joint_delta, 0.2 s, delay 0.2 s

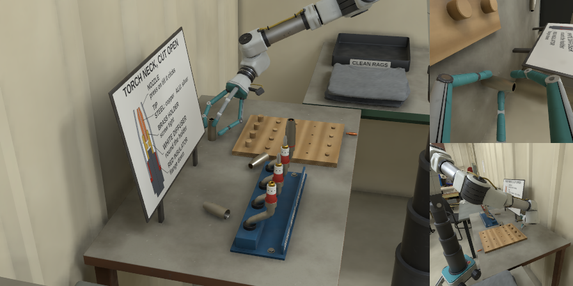R joints -13 63 -4 73 137 -49 -65, 472 -520 45, 65 55 -52, 67 -11 73, 44, tips 0 -28 198, 23 14 199, -27 15 199. Torso joints 501. Base. Camera 831 1052 869, -20 -86 -48, -97 24 -2

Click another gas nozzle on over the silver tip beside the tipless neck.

R478513516510513500499510t500495501i505502501m497502500 B500500500
